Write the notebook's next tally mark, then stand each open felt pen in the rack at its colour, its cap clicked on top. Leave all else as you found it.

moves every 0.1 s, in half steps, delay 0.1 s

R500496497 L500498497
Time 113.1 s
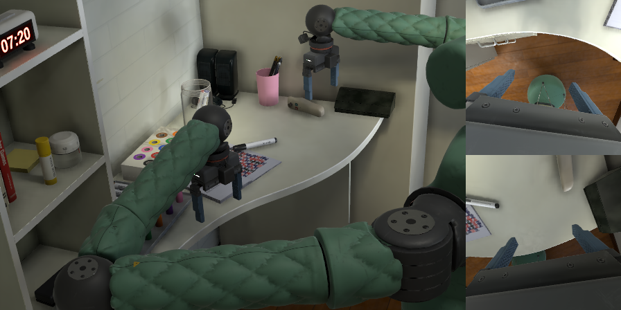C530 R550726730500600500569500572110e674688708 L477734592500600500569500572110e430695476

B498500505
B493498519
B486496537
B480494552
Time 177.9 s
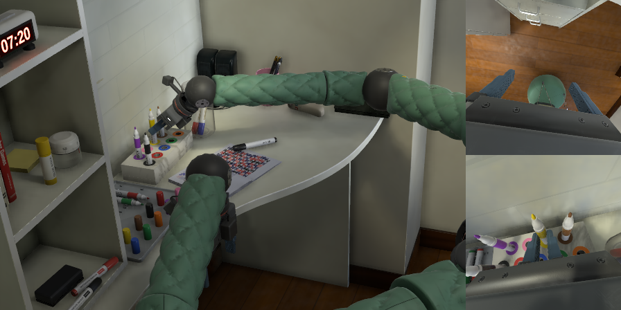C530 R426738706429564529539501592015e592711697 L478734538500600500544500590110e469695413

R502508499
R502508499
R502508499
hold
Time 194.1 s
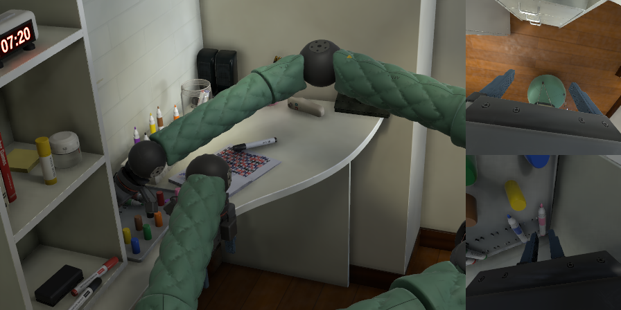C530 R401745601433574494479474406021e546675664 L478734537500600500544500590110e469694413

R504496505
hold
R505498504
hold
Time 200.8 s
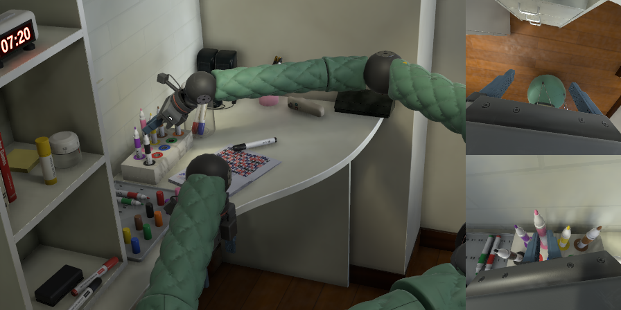C530 R423731695422560517516494599015e592699699 L478734538500600500544500590110e469695413

R502510499
R502510499
R502510499
R502508499
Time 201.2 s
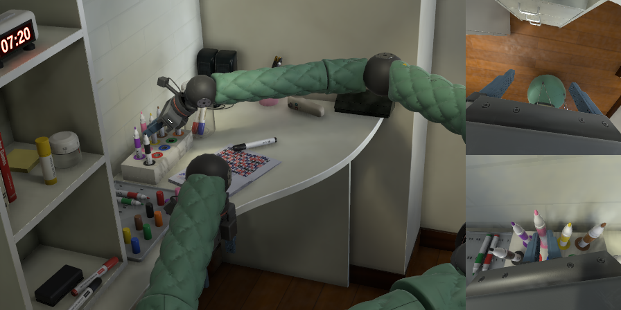C530 R423734695422561516516494599015e592700698 L478734538500600500544500590110e469695413

R502508499
R502508499
R502508499
R502508499
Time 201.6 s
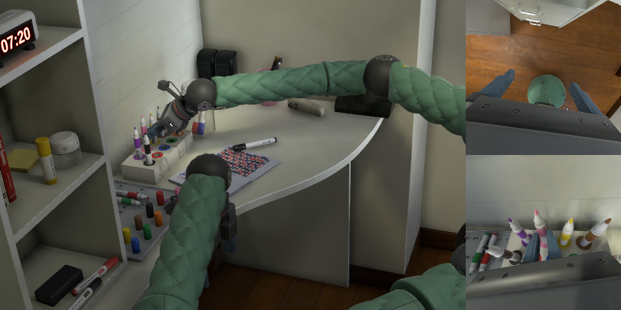C530 R423736695422560517516494599015e592702698 L478734538500600500544500590110e469695413

R503508498
R503510498
R502510499
R502508499
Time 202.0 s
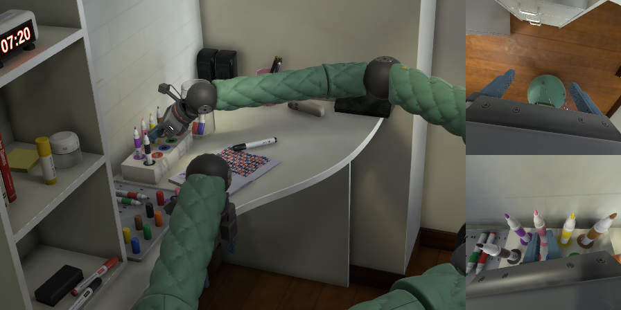C530 R423739695422560517516494599015e592703698 L478734538500600500544500590110e469695413

hold
hold
R502496499500502500510
R502496499500502500506
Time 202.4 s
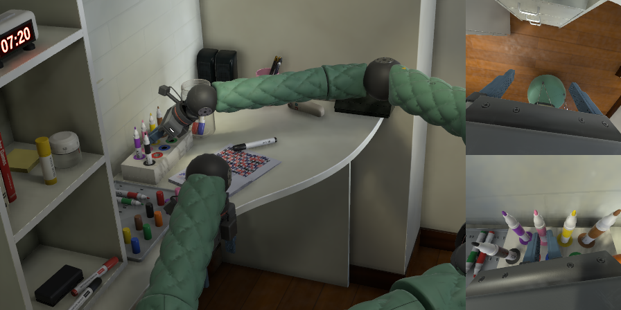C530 R423740695422560517516494598015e592704698 L478734538500600500544500590110e469695413

hold
hold
hold
R508492497
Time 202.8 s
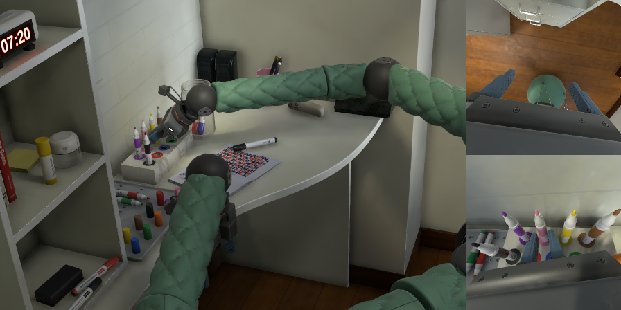C530 R423740695422561517517494598021e592704698 L478734538500600500544500590110e469695413

R516484495
R530474490506494498500e512486506
R544466485515488497500
R548466478531476492500
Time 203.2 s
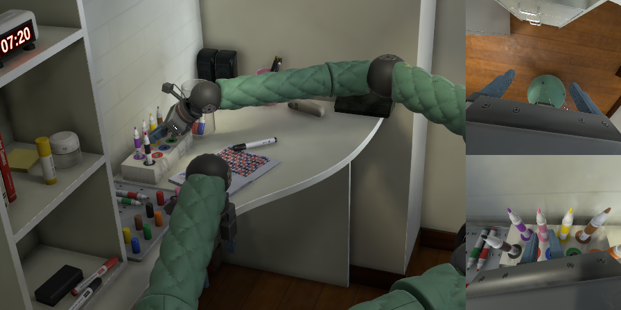C530 R427737694422561517514491599021e595702700 L478734538500600500544500590110e469695413

R548476470548464485500
R538488457559454479500
R531494450564450476500e493458497 Le497504507
R518500443564448476500
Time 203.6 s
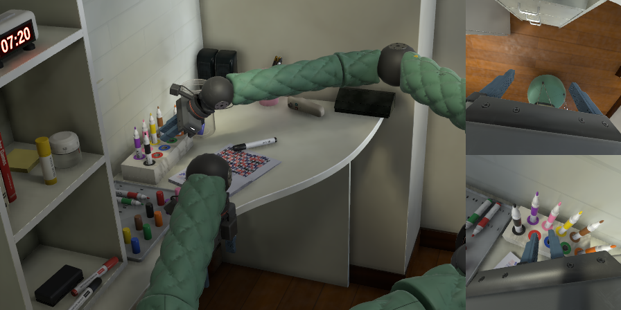C530 R436733687424563518487458590021e602695702 L478734538500600500544500590110e469695413

R507500438566444475500
R498508440564446476500e460464482
R492504444562446477500e452462478
R487508441563444474500e443460472
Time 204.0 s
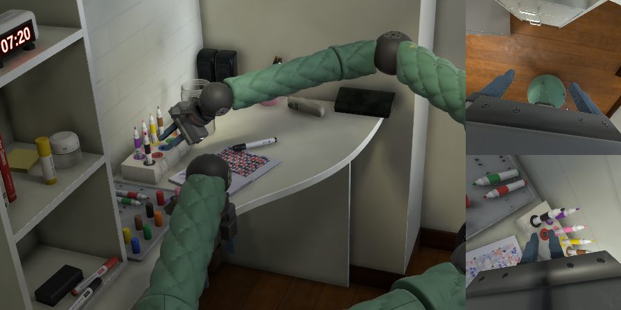C530 R437735676428567520449430550021e598686701 L478734538500600500544500590110e469696413

R484506445561444475500e442462471
R482512444560442474500e435462465
R478512449558442475500e436462463
R474512447558440475500e433464459
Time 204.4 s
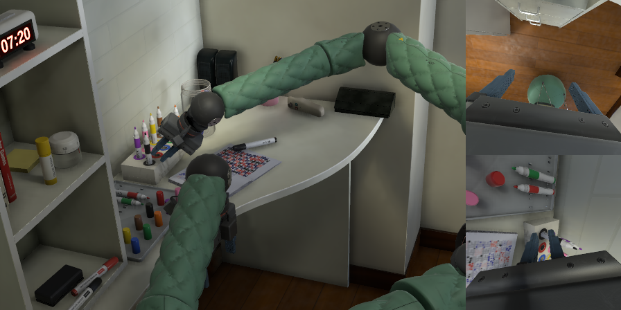C530 R433737664432571521427432492021e589677696 L478734538500600500544500590110e469696414

R474514450557440473500
R472514451557440473500
R470516455556440474500
R471520460553440474500
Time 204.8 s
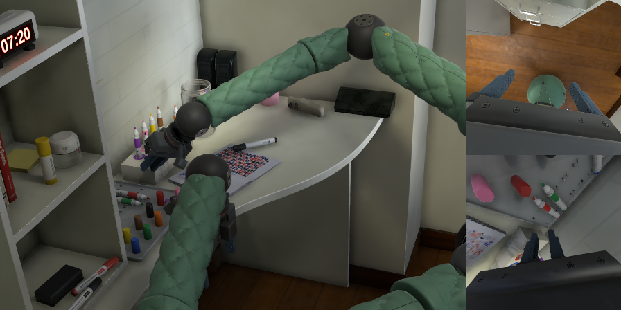C530 R426741654436574523432460438021e578669688 L478734538500600500544500590110e469696414

R468522466552442472500e431482446
R474518477542452479500e442488453
R482512486528466487500e458496466
R492506496514482492500
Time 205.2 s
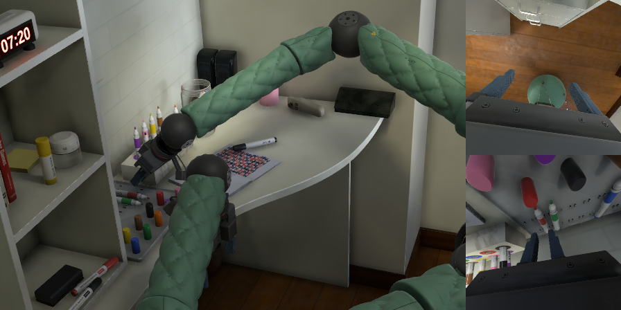C530 R420746648440576524457495410021e567663679 L478734537500600500544500590110e469696414

hold
hold
hold
hold
hold
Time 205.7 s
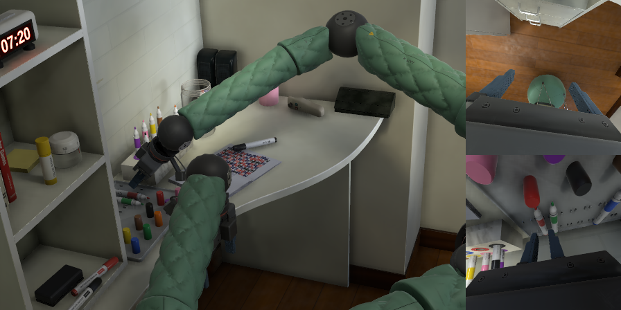C530 R419746647441577524462500408021e565662677 L478734537500600500544500590110e469696414

hold
R505498504
hold
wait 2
R497504502
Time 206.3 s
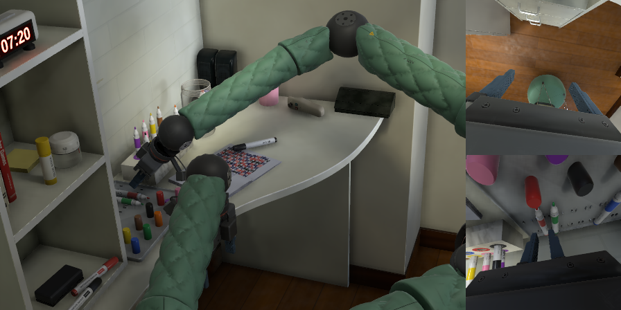C530 R419746648441577524462500408021e565662677 L478734538500600500544500590110e469696414

R489514505
R480528510
R475536513
R475536513
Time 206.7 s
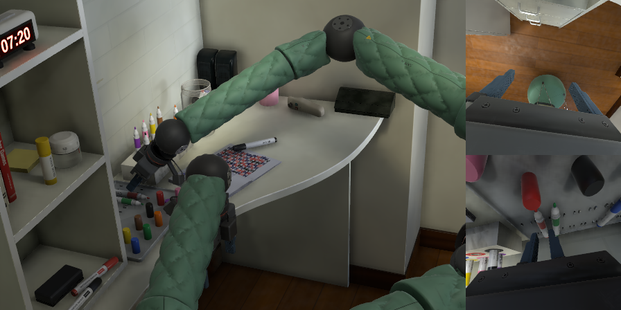C530 R416751649441577524462500408021e563664676 L478734537500600500544500590110e469696414

R478526511
R486518508
R494510505
hold
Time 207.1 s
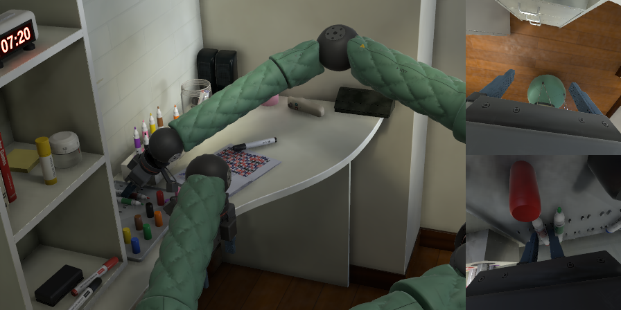C530 R412757651441577524462500408021e559670674 L478734538500600500544500590110e469696414

hold
hold
R503498500500498500479
hold
hold
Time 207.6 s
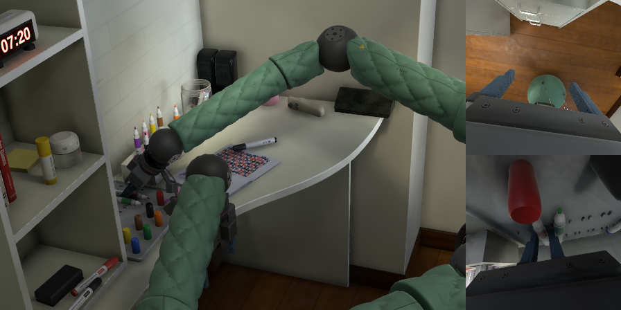C530 R412757651441577524462500407016e559670674 L478734537500600500544500590110e469696414

R503496500
R503490500
R503480500498502501500
R503462500492508503500e494498495
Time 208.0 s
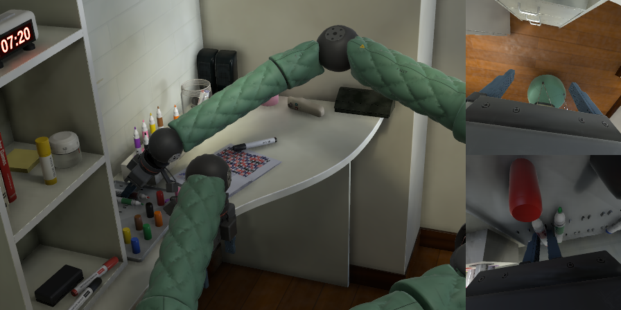C530 R412756651441577524463500407015e559670674 L478734538500600500544500590110e469696414

R502440503481518509500e504494502
R505420506468530513500e517496513
R508414511451540518500e526504523
R511412515442548519500e528508524
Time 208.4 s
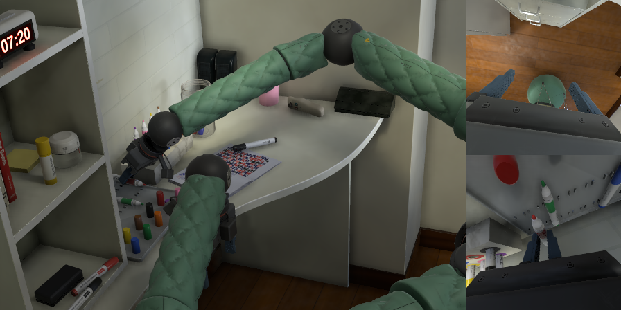C530 R412744652439576521449482416015e562667676 L478734537500600500544500590110e469696414

R514410522437552519500e533512528
R517412527436552517500e533514528
R521414536435552515500e536514529
R525422541437550511500e534516527
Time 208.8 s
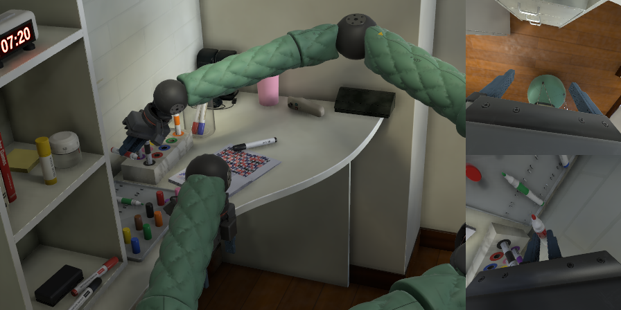C530 R414726657435575510430445456015e571666683 L478734538500600500544500590110e469696414

R527426547435550510500e534520527
R529432553434550508500e536518526
R532442558433548507500e536524526
R534456564434548504500e536530526
